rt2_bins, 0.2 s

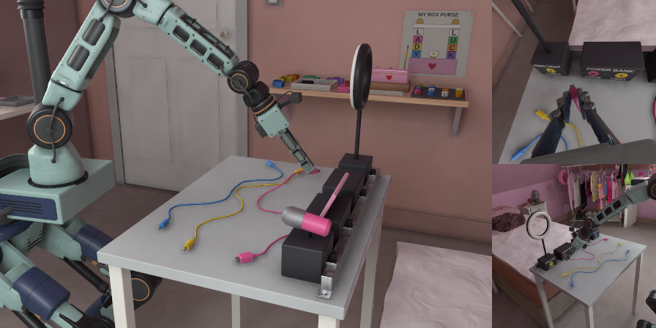R 659 167 67, 57 14 -81, 23 -97 -1, 17. Base. Camera 799 -1041 488, -23 92 -33, 97 24 0

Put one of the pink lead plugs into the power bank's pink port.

0 122 117 125 128 128 100 255 128 128 128
